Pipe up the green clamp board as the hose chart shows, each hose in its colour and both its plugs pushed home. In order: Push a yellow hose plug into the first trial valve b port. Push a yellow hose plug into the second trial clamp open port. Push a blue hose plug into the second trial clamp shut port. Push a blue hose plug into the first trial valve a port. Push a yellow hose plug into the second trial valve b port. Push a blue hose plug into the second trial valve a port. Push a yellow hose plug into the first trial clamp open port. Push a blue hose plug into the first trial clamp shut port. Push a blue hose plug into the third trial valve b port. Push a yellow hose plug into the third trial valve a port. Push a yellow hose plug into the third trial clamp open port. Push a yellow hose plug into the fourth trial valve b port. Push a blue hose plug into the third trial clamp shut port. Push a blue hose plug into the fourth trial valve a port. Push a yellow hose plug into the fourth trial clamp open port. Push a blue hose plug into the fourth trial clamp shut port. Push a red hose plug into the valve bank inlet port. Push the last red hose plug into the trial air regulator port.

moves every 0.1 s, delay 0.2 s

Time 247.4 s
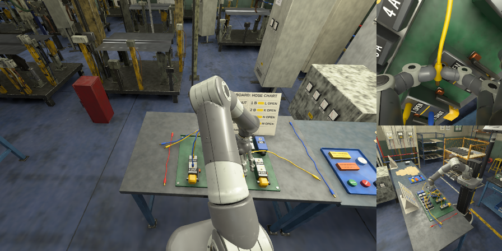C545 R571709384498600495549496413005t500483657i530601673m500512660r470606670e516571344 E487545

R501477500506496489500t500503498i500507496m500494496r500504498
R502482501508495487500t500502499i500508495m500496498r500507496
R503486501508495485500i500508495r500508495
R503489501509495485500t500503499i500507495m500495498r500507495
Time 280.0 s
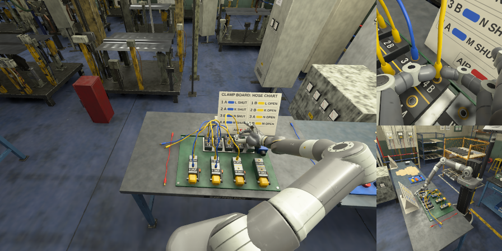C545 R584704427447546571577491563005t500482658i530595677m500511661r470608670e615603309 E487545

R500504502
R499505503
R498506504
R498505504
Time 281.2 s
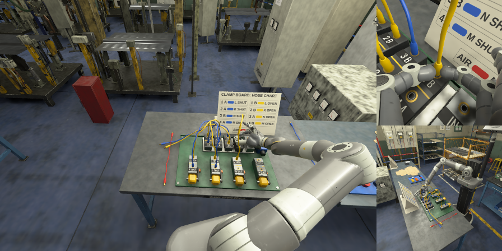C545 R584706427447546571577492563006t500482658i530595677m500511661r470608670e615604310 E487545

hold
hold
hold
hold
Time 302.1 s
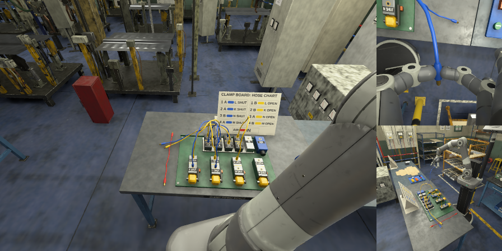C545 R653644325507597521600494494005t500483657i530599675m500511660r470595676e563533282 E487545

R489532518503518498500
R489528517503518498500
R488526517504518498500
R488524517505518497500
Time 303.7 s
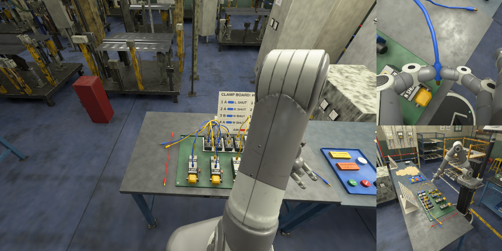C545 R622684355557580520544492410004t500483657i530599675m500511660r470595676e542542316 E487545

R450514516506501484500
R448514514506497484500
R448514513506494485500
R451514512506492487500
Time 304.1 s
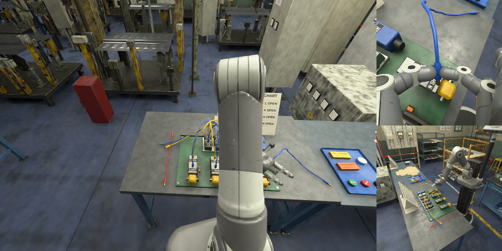C545 R601689362574562526539492408004t500483657i530599675m500511660r470595676e523552330 E487545

R456515512506491488500
R464518511505492490500
R472519510504493493500
R482518509503495496500
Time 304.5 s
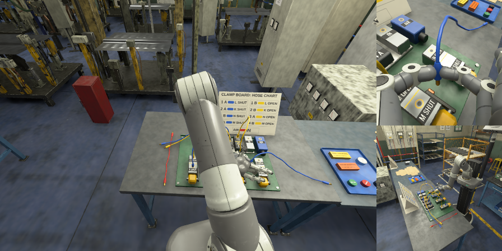C545 R582695367580545540548491413004t500483657i530599675m500511660r470595676e501568338 E487545

R491516507502497497500
R497510503
R499503501
hold
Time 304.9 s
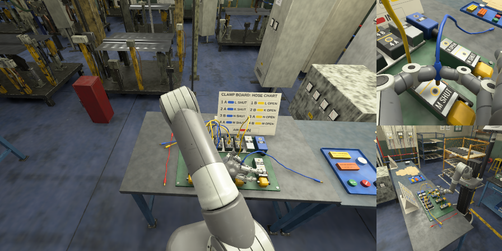C545 R577702370580540545552492415004t500483657i530599675m500511660r470595676e493579341 E487545

hold
R496504498t500516490m500474481
R493508497t500515491m500476483r500499500
R495508498t500514492m500477485
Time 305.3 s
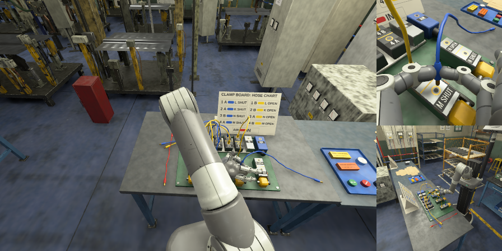C545 R576702370580540545552492415004t500483657i530599675m500511660r470595676e493580341 E487545

R500507500t500513493m500479486
R502506501t500512493m500480487
R502505501
Rm500481488
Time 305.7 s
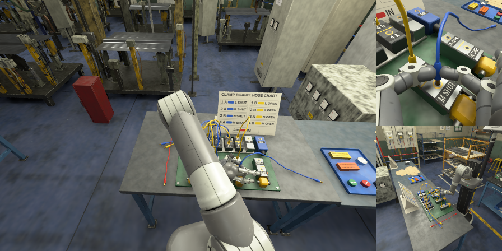C545 R575706370580540545552492415005t500483657i530599675m500511660r470594676e491583343 E487545

Rt500511494
hold
hold
hold
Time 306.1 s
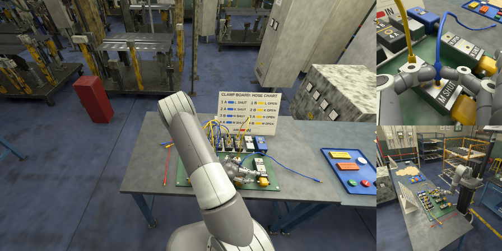C545 R575706370580540545552492415005t500483657i530599675m500511660r470594676e492583343 E487545

Rm500482489
hold
hold
hold
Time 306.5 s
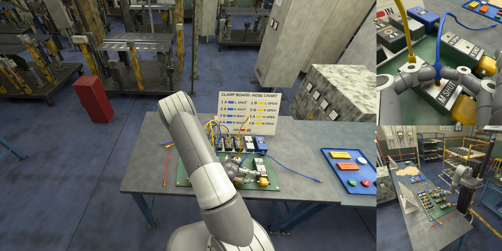C545 R575706370580540545552492415005t500483657i530599675m500511660r470594676e492583343 E487545

hold
hold
hold
R498501497
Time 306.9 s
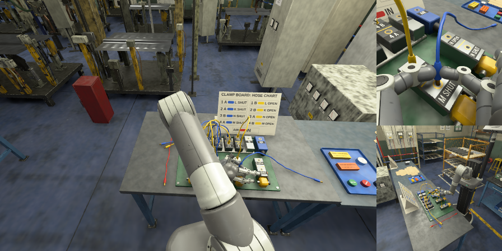C545 R575706370580540545552492415005t500483657i530599675m500511660r470594676e492583343 E487545

R495500494
R493501493
R492502493
R491502493
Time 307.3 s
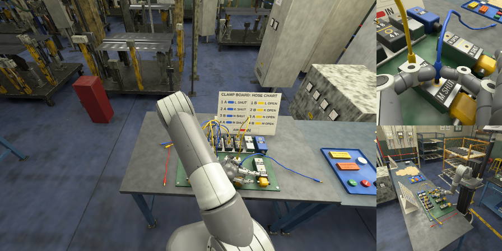C545 R574705369580540545552492415005t500482658i530599675m500511661r470594676e490583342 E487545

R492502493
R496502496t500514492m500479487
R499503499
R502504500
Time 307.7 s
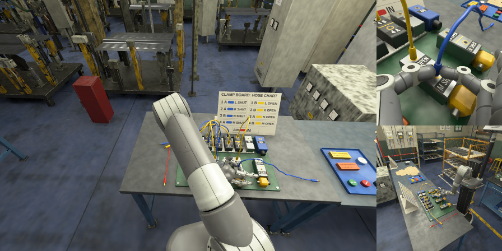C545 R571706367580540545552492415006t500482658i530599675m500511661r470594676e488584341 E487545

R504505501
R505504502
R504503501499500500500
hold
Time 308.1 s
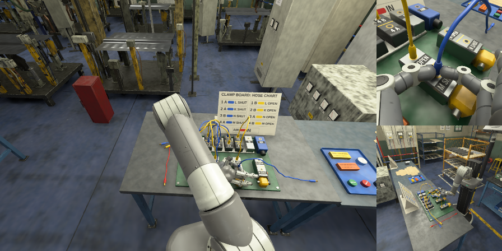C545 R572707367580540545552492415006t500482658i530599675m500511661r470594676e489585342 E487545

hold
hold
hold
hold
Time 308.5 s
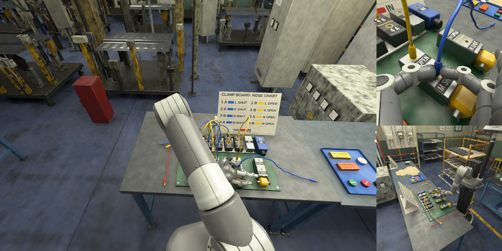C545 R572707367579540545553492415006t500482658i530599675m500511661r470594676e489585342 E487545

hold
hold
hold
R502502501t500507496m500489494
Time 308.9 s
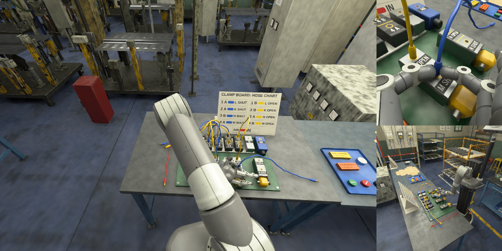C545 R572707367579541545553492415006t500482658i530599675m500511661r470594676e489585342 E487545

R502501501t500500501m500499500
R503499501t500498500m500501500
R504495501t500497500m500503500
R505490501t500496500m500505500
R506487501t500492500i500507496m500511500r500509496
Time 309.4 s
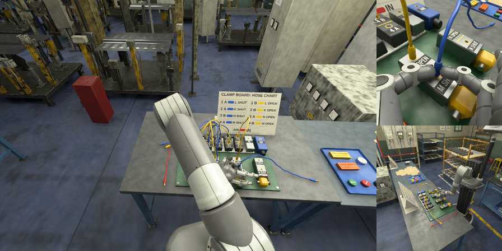C545 R573706367579541545552491415008t500481658i530599675m500512661r470594676e489584342 E487545

R504491501t500491499i500514491m500510499r500519490
Rt500493499i500519487m500507499r500520489
R500499500t500500499i500517488m500502499r500518488
Rt500503500i500512491r500513490
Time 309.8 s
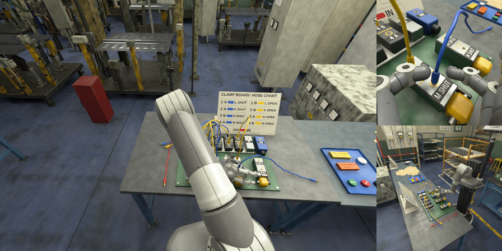C545 R574703368580541545552491415027t500472658i530612667m500523660r470610668e491580341 E487545

Rt500508501i500507494m500496500r500510492
Rm500495500
Rm500495500
Rt500503500m500495500
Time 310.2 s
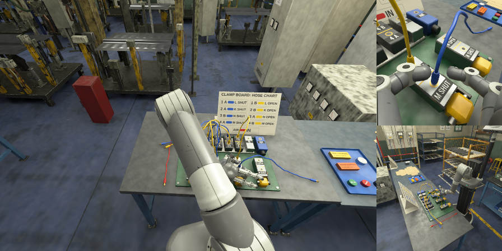C545 R574702368580541545552491415019t500478658i530623659m500520660r470624658e491580340 E487545

Rt500503500m500495500
Rt500500499m500495500
Rt500498499m500495500
Rm500495500
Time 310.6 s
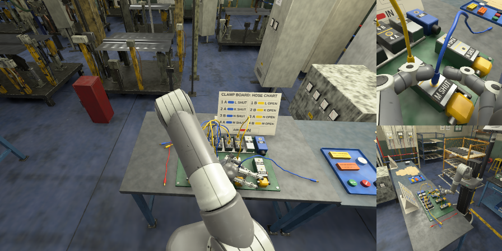C545 R574702368580540545552491415011t500480658i530622660m500514660r470625657e491580340 E487545

Rm500495500
Rt500501500m500498500
Rt500507498i500501499m500493496r500499501
Rt500513494i500498501m500484489r500496504
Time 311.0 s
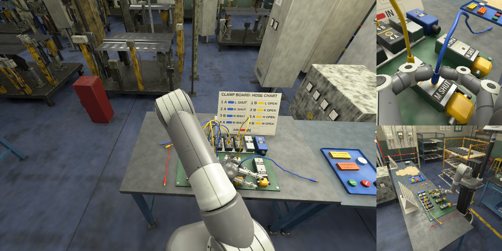C545 R574702368580540545552491415008t500478658i530622660m500509660r470625657e491580340 E487545

Rt500518490i500495504m500476482r500492507
Rt500517491i500493505m500476483r500491507
R500501499t500518490i500494504m500474482r500492506
R499503499t500519488i500496502m500472479r500492506
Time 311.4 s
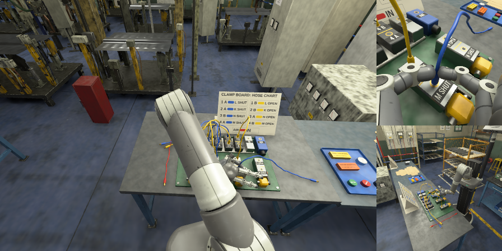C545 R574702368580540545552491415002t500482657i530613667m500508659r470618663e491580340 E487545

R498505500t500520488r500492505
R499506500i500503498r500492505
R499507500i500504497m500471479r500494504
R499509500i500504497r500493504
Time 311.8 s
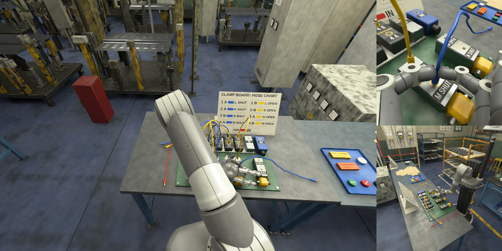C545 R574703368580540545552491415001t500483657i530604673m500508659r470607670e490581341 E487545

R500511500
R500509499
R500510499r500497501
hold
